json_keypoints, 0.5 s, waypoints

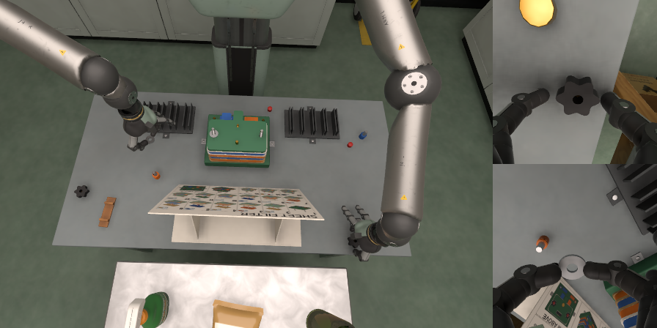R 367 -272 145, 1 0 -100, -85 52 -1, 19, tips 0 -22 129, 23 82 143, 0 15 131, -23 82 143. L 643 387 22, 0 0 -100, 100 4 0, 52, tips 0 36 145, 23 -102 129, 0 -34 147, -23 -101 131. Base. Camera 742 18 906, -37 1 -93, -2 100 3
{"right": {"points": [365.5, -272.2, 265.1, 383.7, -282.2, 145.2, 350.0, -261.6, 144.9], "thumb": [0.0, -21.7, 129.1], "index": [23.0, 81.7, 142.9], "middle": [0.0, 15.4, 130.7], "ring": [-23.0, 82.3, 142.7]}, "left": {"points": [643.3, 386.6, 142.0, 679.0, 388.0, 21.9, 606.9, 385.1, 22.2], "thumb": [0.0, 36.0, 145.1], "index": [23.0, -102.4, 129.3], "middle": [0.0, -33.9, 146.7], "ring": [-23.0, -100.8, 130.8]}, "base": [0.0, 0.0, 0.000]}

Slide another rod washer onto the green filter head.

{"right": {"points": [334.2, -118.0, 306.9, 345.4, -124.2, 186.9, 323.7, -112.0, 186.9], "thumb": [0.0, -18.5, 127.6], "index": [23.0, 81.8, 142.8], "middle": [0.0, 9.7, 128.2], "ring": [-23.0, 82.4, 142.5]}, "left": {"points": [644.0, 387.3, 140.9, 679.9, 388.6, 20.8, 607.4, 385.7, 21.1], "thumb": [0.0, 35.6, 145.1], "index": [23.0, -102.3, 129.5], "middle": [0.0, -33.4, 146.9], "ring": [-23.0, -102.9, 128.7]}}
